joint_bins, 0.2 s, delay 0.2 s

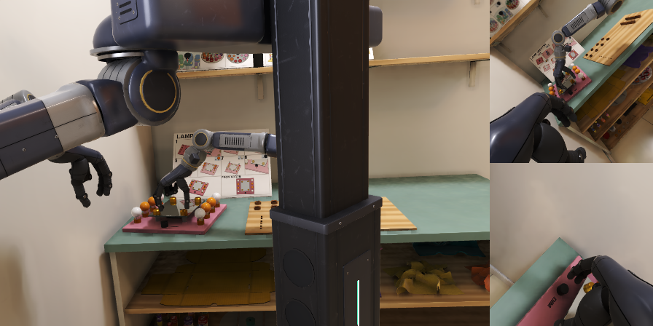R joints 41 51 -74 77 63 -58 -24, 563 -117 89, 1 1 -100, 65 76 2, 66, tips 14 6 125, 24 87 126, 6 88 125, -10 41 62, -21 40 56. L joints 96 77 -90 126 104 -60 -36, 340 209 244, 7 -12 -99, -50 86 -14, 41, tips 15 -19 124, 24 -75 125, 6 -74 125, -10 -40 66, -21 -39 60. Torso joints 618. Base. Camera -475 501 460, 73 -66 -20, -68 -73 -6

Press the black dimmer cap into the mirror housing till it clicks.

153 129 126 158 133 110 132 212 128 128 128 128 128 128 128 128 128 128 128 128 128 128 128 128 128 129 128 128 128 128 108 128 128 128 128 128 128 128 128 128 128 128 128 128 128 128 127 128 128 128
